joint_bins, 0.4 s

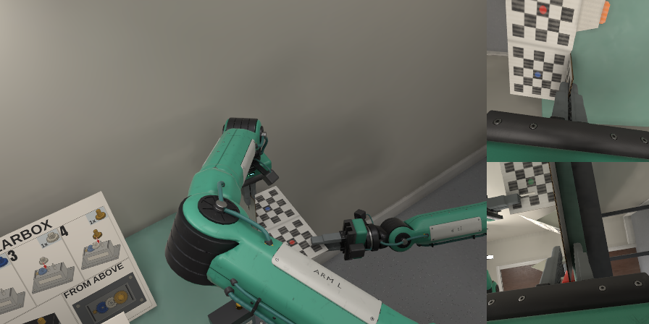R joints 37 25 -73 97 -106 -5 -121, 557 114 801, 44 90 0, -1 0 -100, 18. L joints 108 29 -122 78 -69 72 36, 698 217 912, 0 0 -100, 8 100 0, 2. Torso joints 574. Base. Camera 88 537 1681, 65 -34 -68, -52 -85 -8

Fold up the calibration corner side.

128 125 130 126 128 130 127 42 128 128 128 128 128 128 128 0 128 128 128 128
